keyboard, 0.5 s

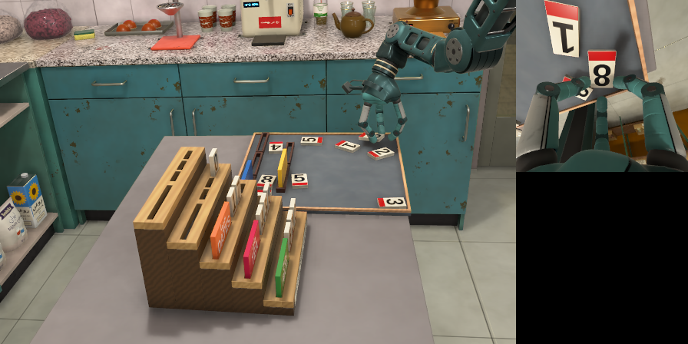R 282 602 1334, 7 100 -5, 90 -5 44, 36, tips 0 -29 152, 24 14 152, -19 11 151. Base. Camera 644, -3 46 89, 100 6 0

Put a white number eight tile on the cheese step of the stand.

> d2 r1 w2 i2 q5 l1 x15
